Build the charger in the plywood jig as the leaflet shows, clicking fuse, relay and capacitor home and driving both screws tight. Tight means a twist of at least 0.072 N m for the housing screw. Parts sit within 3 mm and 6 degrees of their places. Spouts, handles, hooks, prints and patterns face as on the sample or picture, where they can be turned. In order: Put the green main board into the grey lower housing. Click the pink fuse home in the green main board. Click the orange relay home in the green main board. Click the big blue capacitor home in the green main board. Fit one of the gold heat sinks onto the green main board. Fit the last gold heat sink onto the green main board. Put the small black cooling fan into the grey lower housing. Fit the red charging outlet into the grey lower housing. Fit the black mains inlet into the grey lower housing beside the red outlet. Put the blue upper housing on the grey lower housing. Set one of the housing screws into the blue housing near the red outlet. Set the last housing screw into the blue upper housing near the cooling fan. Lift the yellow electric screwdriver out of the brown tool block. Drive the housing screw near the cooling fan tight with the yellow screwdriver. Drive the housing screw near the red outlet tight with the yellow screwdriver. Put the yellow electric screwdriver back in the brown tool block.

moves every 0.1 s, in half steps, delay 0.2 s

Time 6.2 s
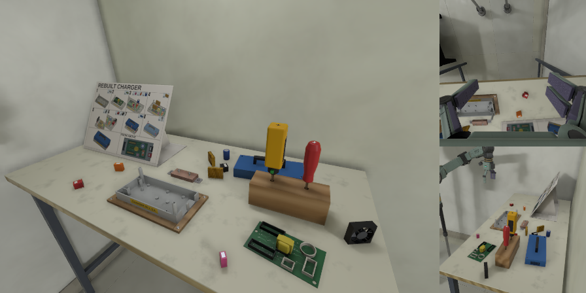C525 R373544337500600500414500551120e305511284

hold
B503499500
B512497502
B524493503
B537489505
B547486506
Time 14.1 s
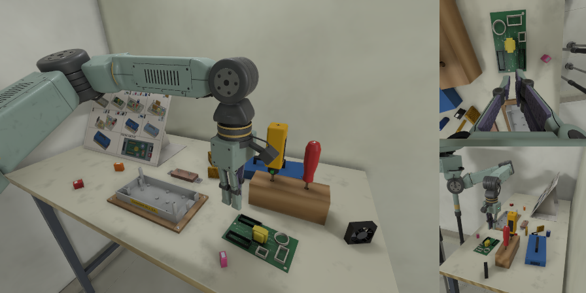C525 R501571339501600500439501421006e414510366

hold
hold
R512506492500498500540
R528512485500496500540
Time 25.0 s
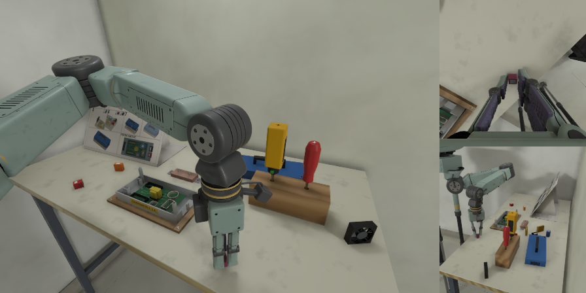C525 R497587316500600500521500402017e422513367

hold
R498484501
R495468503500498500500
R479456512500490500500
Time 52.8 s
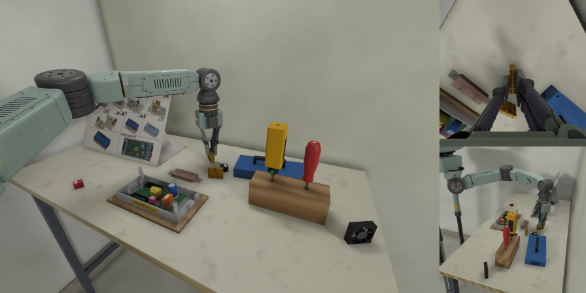C525 R486580414500600501593500536011e408519368

R428482432497460499500
R426484431498456501500e413478466
R426486431498452501500
R426488431497450499500
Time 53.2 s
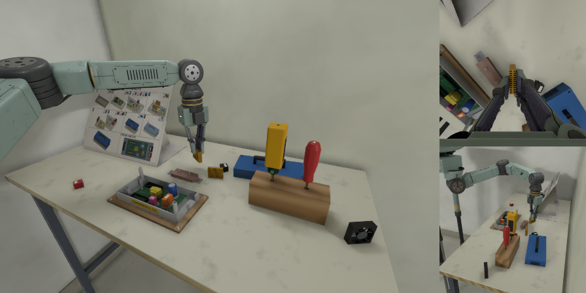C525 R473573402501600501583499556011e391512362

R423490430496452500500
R426492431496456500500e422496451
R431498437498468501500e427520457
R441506448498482501500e438524463
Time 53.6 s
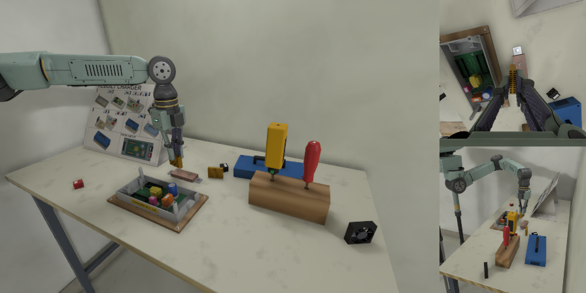C525 R457571388501600501559499581011e373507353

R459516464498492501500
R480522481
R492518493498498501500
hold
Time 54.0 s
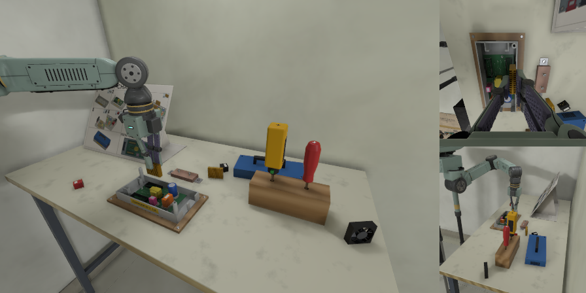C525 R445571377501600501545499589011e360510344

hold
hold
hold
hold
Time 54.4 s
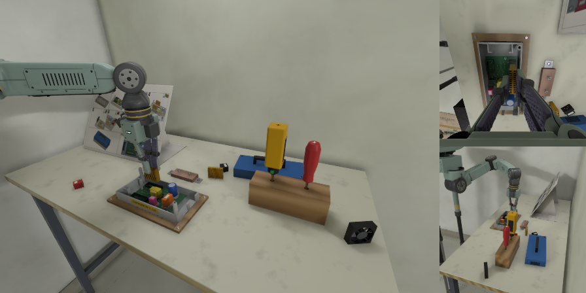C525 R444574376500600500544500590011e359511344

hold
R500508500503500501500
R498518501
R498528501503500501500
R500532500
R501530497
R500524500
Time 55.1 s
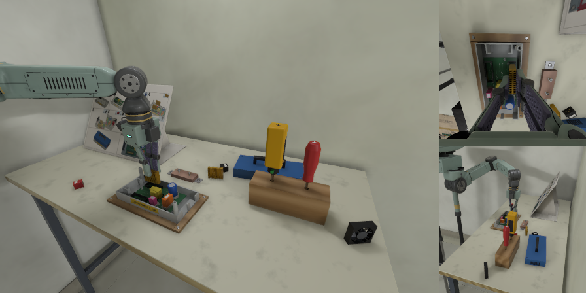C525 R444577376500600501544499590011e359512344

R500514500
hold
hold
hold
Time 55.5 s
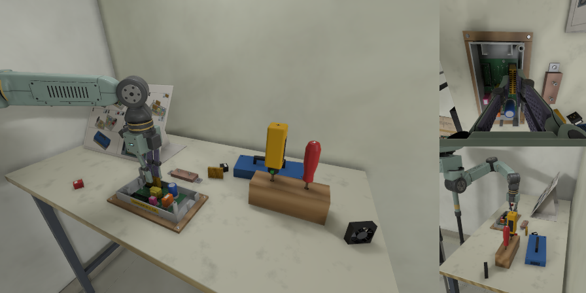C525 R444582376500600502544499590011e359514345

hold
R500504500500500500510
R500504500500500500509
hold
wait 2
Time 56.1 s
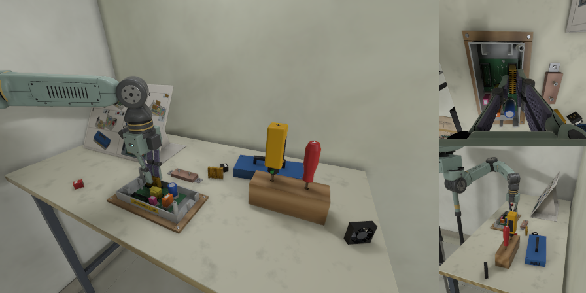C525 R444582376500600502544498590016e359514345

hold
R500484500
R501466502
R511452504500498500500
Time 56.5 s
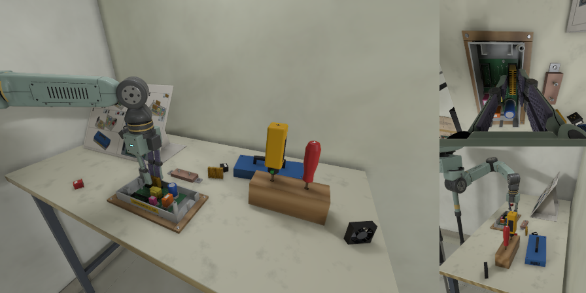C525 R444582376500600502544499590020e359514345

R528450509500496500510
R558464519498492501500
R584482529498490501500
R600494535500488500500
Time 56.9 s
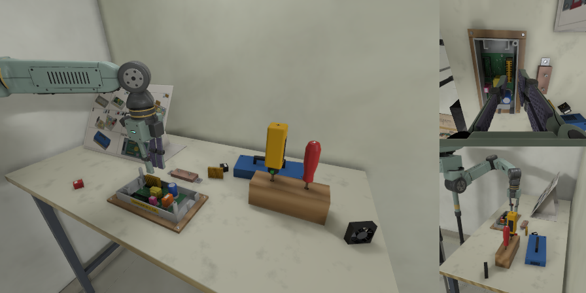C525 R448572377500600502542498591024e362510345

R602498534500484500500e593502553
R605502535499482498500
R603508536499482498500
R598514534501480497500
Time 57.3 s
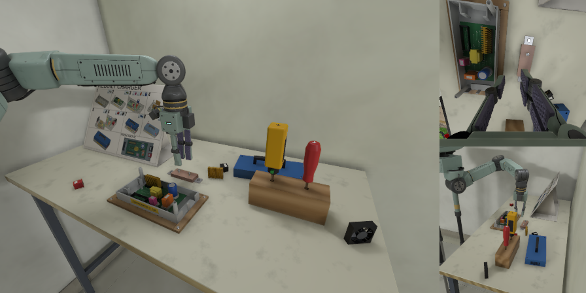C525 R469571384499600500533500594030e380508357

R584520529502480499500
R558526521502486499500
R530528512502492499500
R511520506
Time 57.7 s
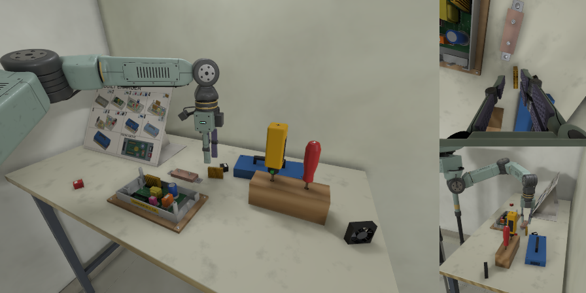C525 R489575391499600500519500598030e403510365

hold
hold
hold
hold
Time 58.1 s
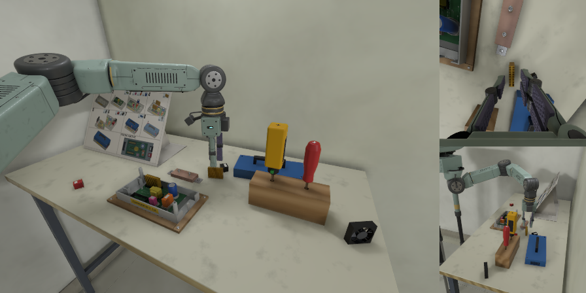C525 R491577392500600500517500599030e405512365

R499506498
R499512498499502498500
R497516499
R497516499
R499518498
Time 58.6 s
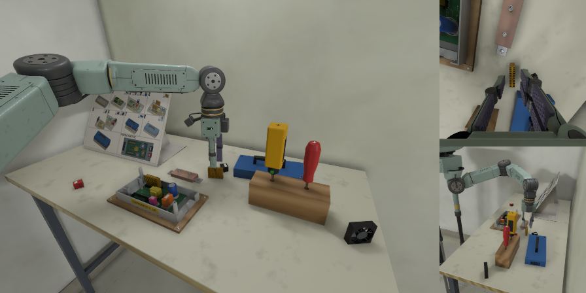C525 R491578391500600500518500598030e404512365

R501520497
R500518500
R500514500500500500470
R500510500
